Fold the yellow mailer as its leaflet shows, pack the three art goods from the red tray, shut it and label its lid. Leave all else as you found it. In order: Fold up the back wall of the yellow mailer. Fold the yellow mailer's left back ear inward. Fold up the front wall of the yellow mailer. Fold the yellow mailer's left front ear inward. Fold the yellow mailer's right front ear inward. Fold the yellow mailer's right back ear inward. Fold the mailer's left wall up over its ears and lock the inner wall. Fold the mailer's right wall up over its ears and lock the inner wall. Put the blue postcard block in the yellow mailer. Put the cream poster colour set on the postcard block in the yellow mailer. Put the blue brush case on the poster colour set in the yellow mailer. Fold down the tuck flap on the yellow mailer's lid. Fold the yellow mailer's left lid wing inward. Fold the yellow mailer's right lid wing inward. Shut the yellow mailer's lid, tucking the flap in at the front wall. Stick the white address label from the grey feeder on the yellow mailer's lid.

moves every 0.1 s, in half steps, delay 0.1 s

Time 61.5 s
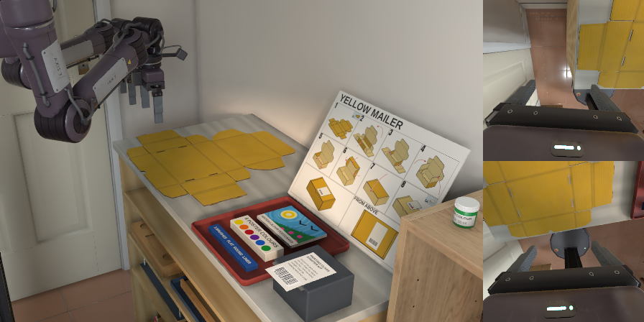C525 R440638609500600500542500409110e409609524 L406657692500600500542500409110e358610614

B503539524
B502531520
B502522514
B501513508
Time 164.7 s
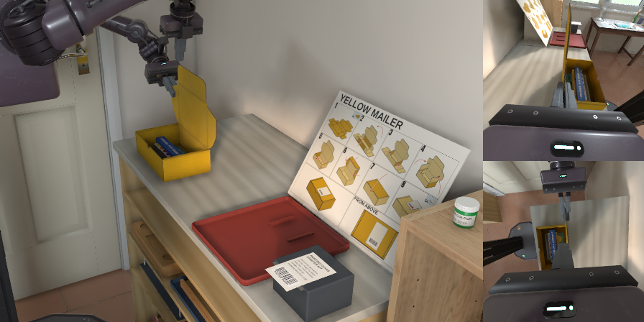C525 R458616659487597522587501549000e458543571 L450647670543542420412499452002e349580705

R506554507503500499500
R499538493
R499514493
hold
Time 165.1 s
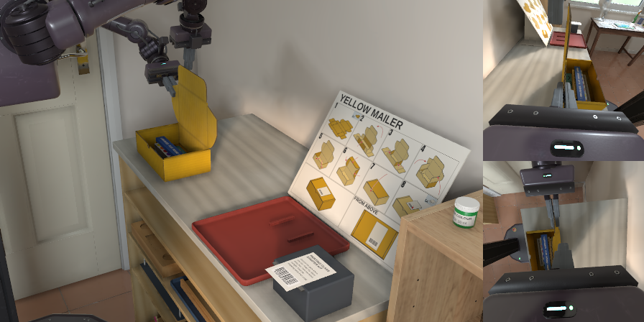C525 R461624663487597523587500549000e459547572 L450647670543542420412499452002e349580705

hold
hold
hold
R478498485
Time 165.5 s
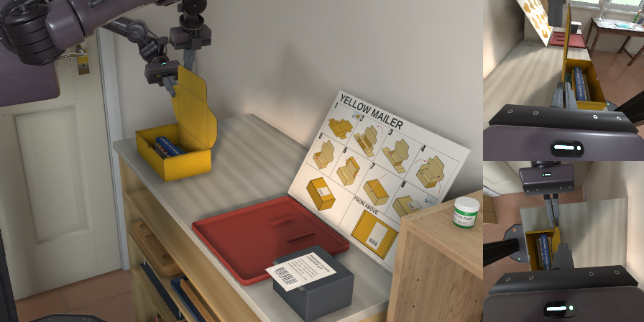C525 R461624663488597523587500549000e459547572 L450647670543542420412499452002e349580705

R459500473
R453508468
R454518470
R459534473 L502498501499498502507
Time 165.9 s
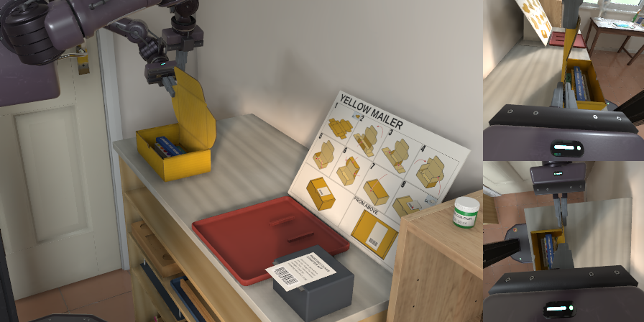C525 R454625659488596524588499548000e462548568 L449647670543542420412500453003e349580705

R466546477 L504498502499498502500
R478556485 L504498502
R487560488
R500558496
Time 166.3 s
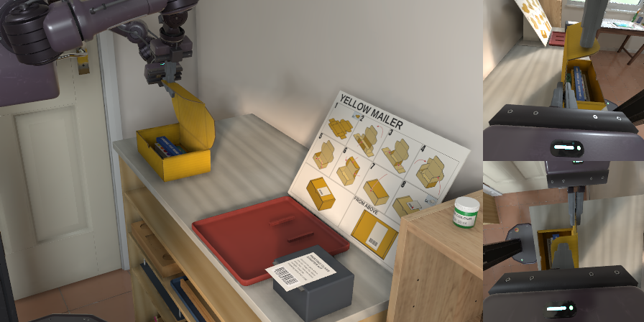C525 R447633655488596524587499548000e464552566 L450647670543542420412500453003e349580705

R507554499e496522516
R505538498
R502510496
R502458490
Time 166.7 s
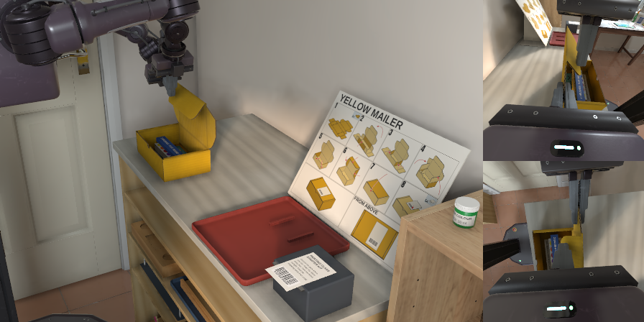C525 R448642656488596524587499549000e464556567 L450647670543542420412500453003e349580705

R509414478502500501510
R530420458516500509509
R548452440529500518517
R563474426538500522500e541536342
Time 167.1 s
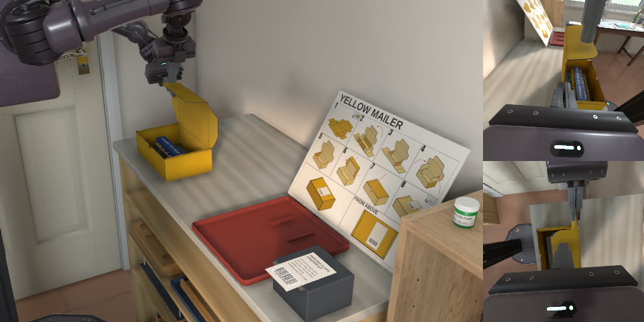C525 R451629652485595528587499549000e467552557 L450647671543542420412499452003e349580705

R565482421544500524527
R563486420545500527500
R562488422545500527508
R561502424543500526500
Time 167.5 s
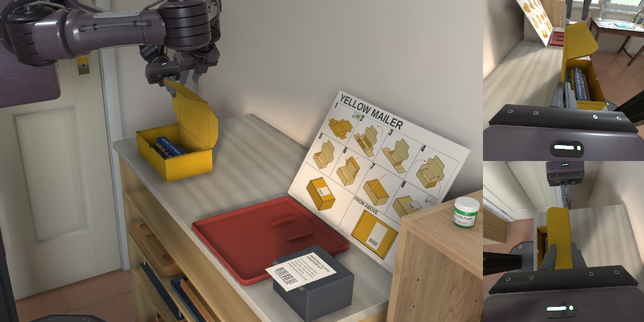C525 R465625635469577556588500548027e472562522 L450647670543542420412499452003e349581705

R561520425542500524500
R556530432537500521500e477538445
R545530443529500518500
R524518467518500509500
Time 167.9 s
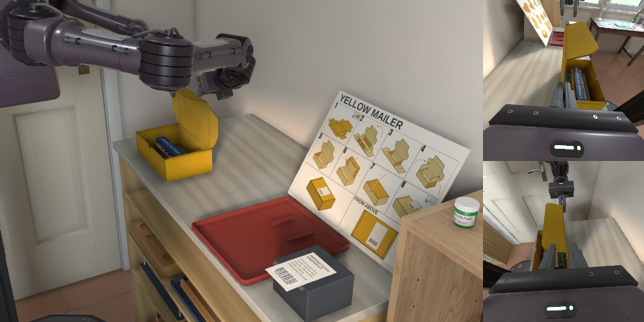C525 R478628619458550576587500549030e466573501 L450647670543542420412499452003e349580705

R506506490
hold
hold
hold
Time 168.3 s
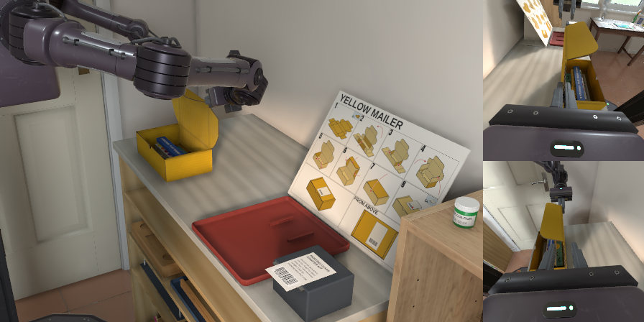C525 R482630615456542579587500549030e464575499 L450647670543542420412499452003e349580705

hold
hold
R497498501
hold
hold
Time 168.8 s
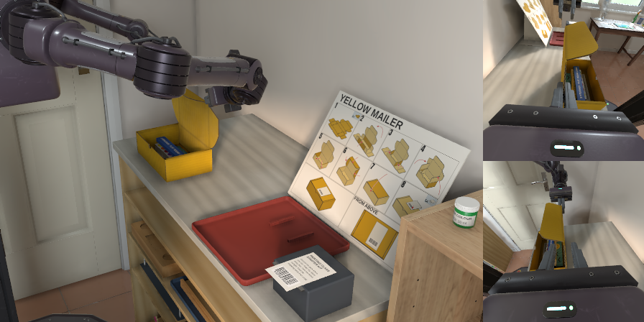C525 R481630615456542579587500549030e465575499 L450647670543542420412499452003e349580705

hold
R496524498501494498497 L498498499500500500507
R496548500502490496500
R497556503
R497554503501498498500
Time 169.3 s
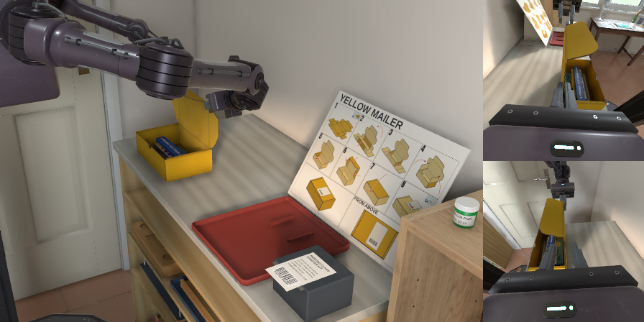C525 R481637615453542577585499552028e466577503 L450647670543542420412499452003e349580705

R496548500500500500497
R497538501
R498520499500500500497
hold
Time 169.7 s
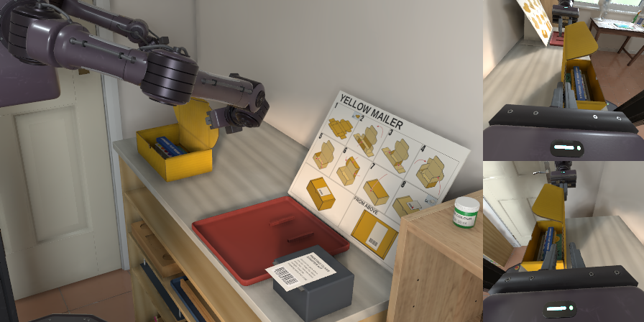C525 R481646616453542577585499553024e467581506 L450647670543542420412499452003e349580705

R498498499501500498497
hold
R496498498500500500497
hold
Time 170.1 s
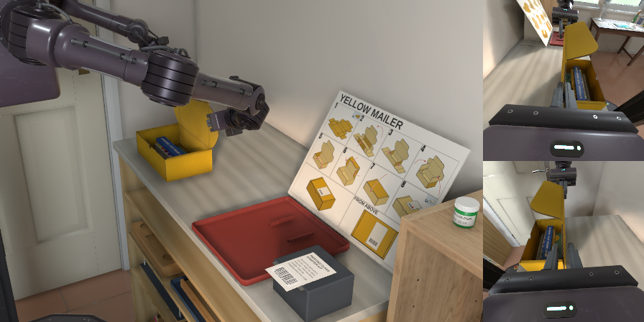C525 R481647616453542577585498553018e467581506 L450647670543542420412499452003e349580705

R498498499500500500497
hold
R498498499500500500497
hold
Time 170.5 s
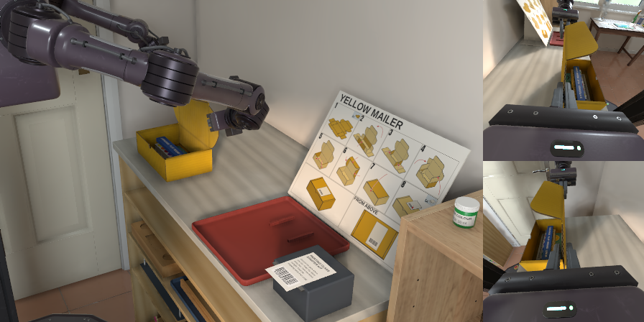C525 R481647616453542577585499553012e467581506 L450647670543542420412499452003e349580705

R499498497500500500497
hold
hold
R496498498501502498500 L497498497500498500500
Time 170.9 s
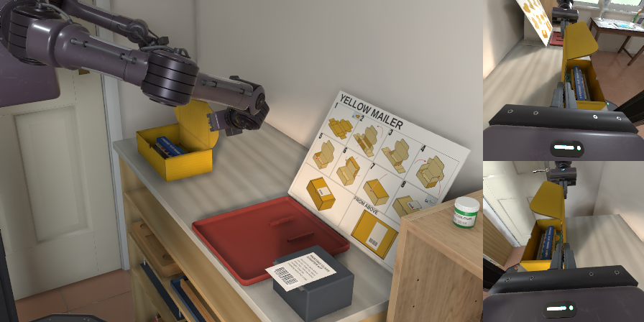C525 R481647616452542577585499553003e467581506 L450647670543542420412499452003e349580705

R494498498501514498497 L493500495501488498500
R493500497500526500500 L490500494502474496500
R489500495502540501500 L487500490502460496500
R487500495502552501507e463510437 L487500488501448498500
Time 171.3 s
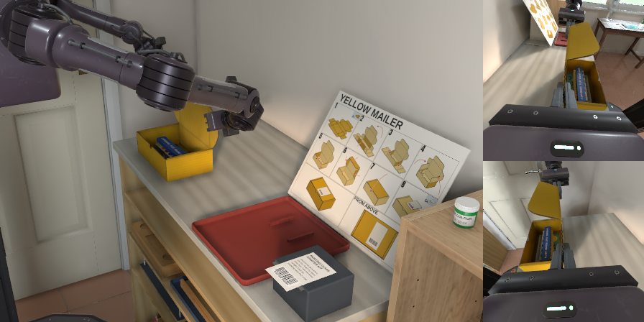C525 R481647616461542582590499544002e464582501 L449647670551543425417501444003e342581705

R486500497502562501500e461504441 L489500485498438499500
R487500499501568503500 L492500484497432501500
R486500503501570503500 L494500483497432501500
R487500505501570503500 L496500483498432499500
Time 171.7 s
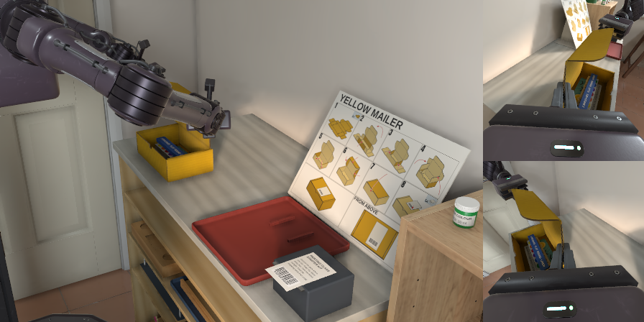C525 R478647615501541591600498500002e455583487 L447647668579542455450502413003e324581703

R486498507501570503500 L499498482498430499500
R488498508502566501500e512556544 L501498481498432499500e535546499
R490500509502558501500 L502500484498440499500
R492500510502550501500 L503500486499450497500
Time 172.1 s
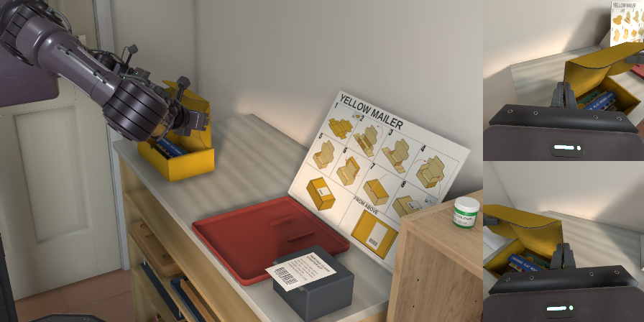C525 R476647616548541578585499448002e454592490 L446646665591542502502501400003e324586702

R492500510502546501500e490602587 L503500486499454497500
R490500509500544500500e471614598 L503500486500456500500e569614453
R490498509502542501500e448616611 L503500488500458500500e570626425
R484500508503532497500e409616584 L497502486500466496500e556612415
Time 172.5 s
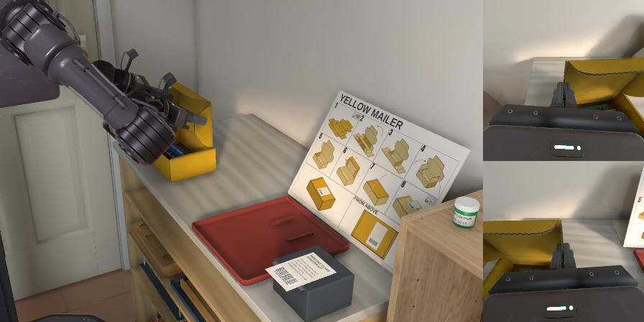C525 R475647617573542554560500420003e453613508 L448646663584542535538501408003e338606696

R482504501507522492500e386598536 L492504484505478489500e519586421
R480506492512512481500e399562498 L483506482510488480500e478564433
R476506486517504470500e426534476 L475508481517496470500e455544447
R472510484520500463500e439520469 L473514482521500463500e449530455
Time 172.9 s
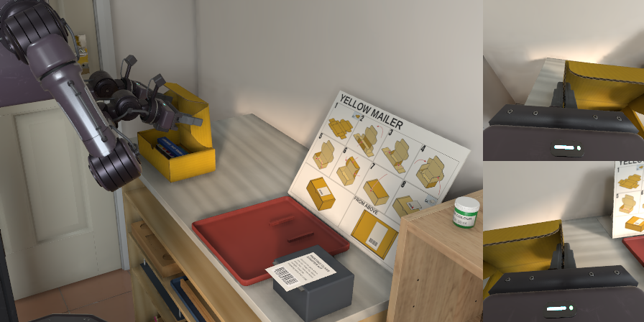C525 R472648617585534541543501410003e432633519 L446648660578534552555500417003e343626679

R474514485520498461500e442516472 L472518484524502462500e451524456
R476518486520492461500e449510473 L474520485525506465500e453518461
R477518486515488463500e457504472 L475522488525512469500e458512470
R481514488509488471500e472502480 L480518490520512478500e469506481
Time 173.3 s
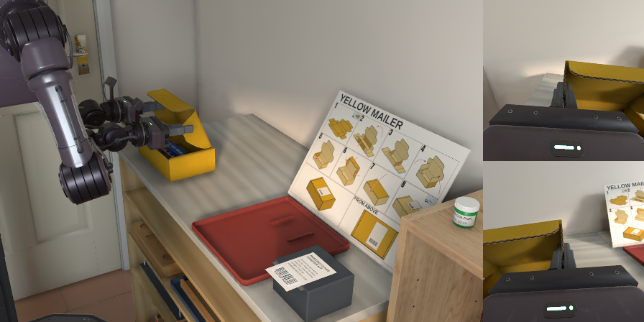C525 R466651614589503546546502411003e419637512 L440651657585503553553499415003e332631670

R490506494503494486500
hold
hold
L498500495501502498525
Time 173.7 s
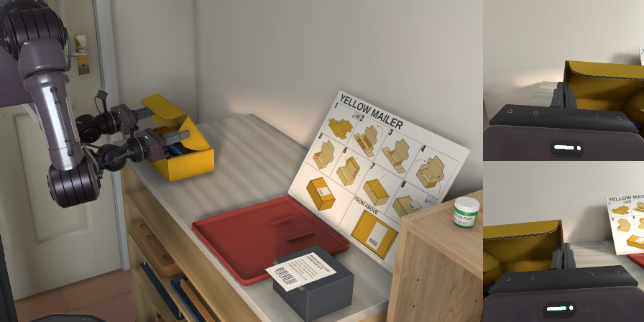C525 R464654612586490551551500414003e416637509 L438653656587490548549501413003e328632667

R497496501
hold
L500500496
hold
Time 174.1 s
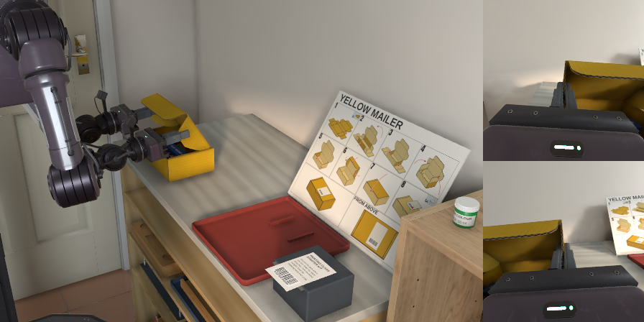C525 R464653613586489551551499414003e416637509 L438653656587489548548501413003e328632667

L499500497500500500500
hold
hold
L493498497
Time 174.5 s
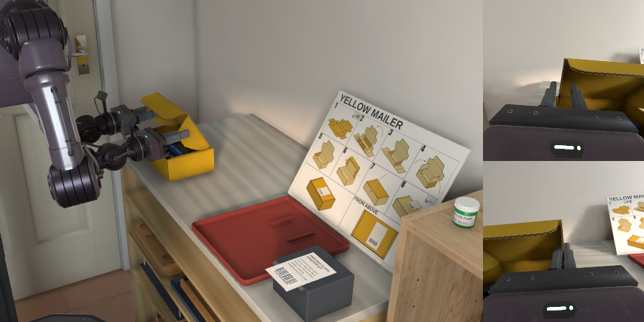C525 R464653613585490551551500414003e416637509 L438653656587490548548501412028e328632667

L482500491e477502486
L470502483e465502475
L462502478e459500473
L458502476e459500473
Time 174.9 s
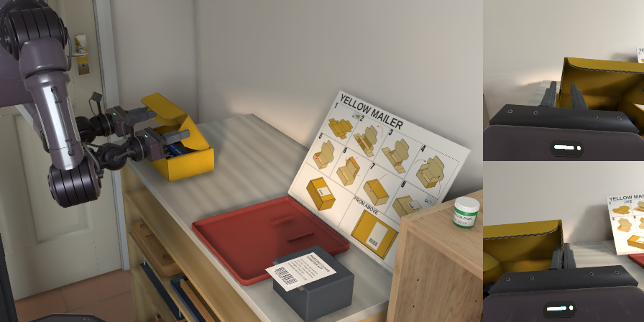C525 R464653613585490551551500414003e416637509 L433654654587490548548501412028e323632665

L456504476e459498473
L469504487502516501500e449474507
L488504504505548504500e450430579
L500504517508570507500
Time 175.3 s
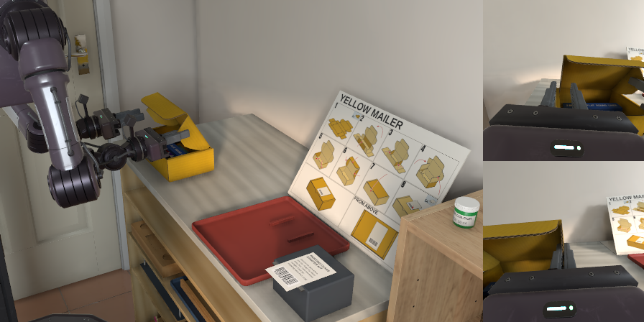C525 R464653613585490551551499414003e416637509 L426655650592490539539502408028e313630662

L504504523509578510500
L503504525509580510503
L504502523509580510500
L505500524508580512500
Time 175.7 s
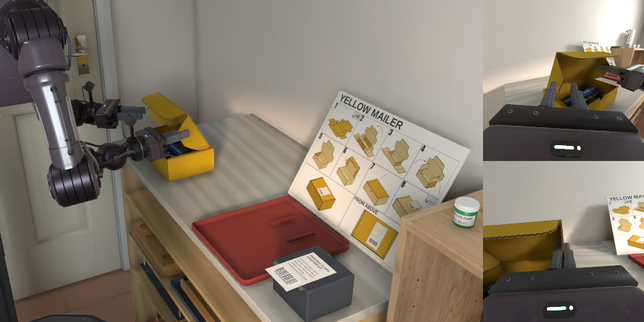C525 R464653613586490551551499414003e416637509 L427656655598496482482509402028e310606687

L508494523508582512500
L516480524504576517511
L531456524497560529500
L546432521490548539510
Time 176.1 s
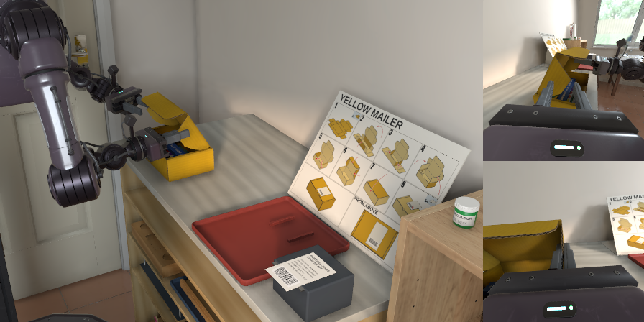C525 R464653613585490551551499414003e416637509 L430654660573506431431506428039e317595697

L555418518489540543500
L559418509493534545506
L555430488503532546500
L547450459517530548500
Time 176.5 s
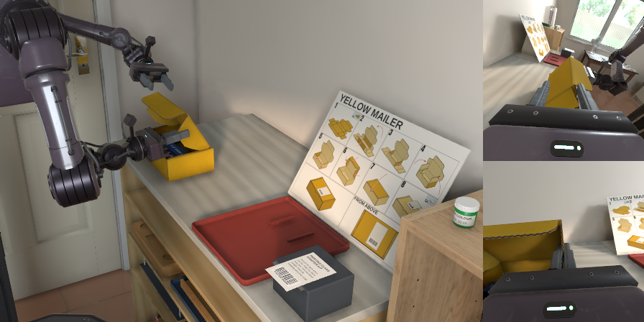C525 R464653613585490551551499414003e416637509 L443636662542523412416473453055e341589703

L535480424534526549500e617450505
L524502404546524547500
L519508406550522546500
L511514420543518537497
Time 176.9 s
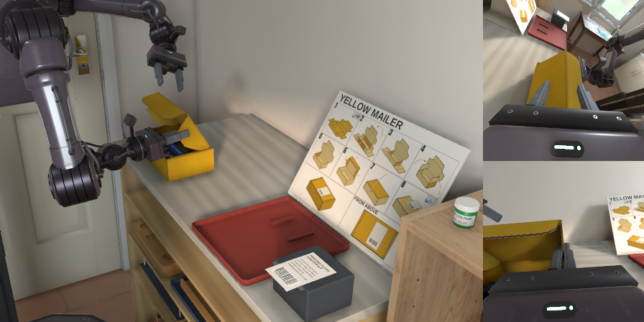C525 R464653613585490551551499414003e416637509 L450634647515555418420458458055e360582703

L499528445524510521500
L489534469508502507497
L487518488500500500497
L494502498499500497497
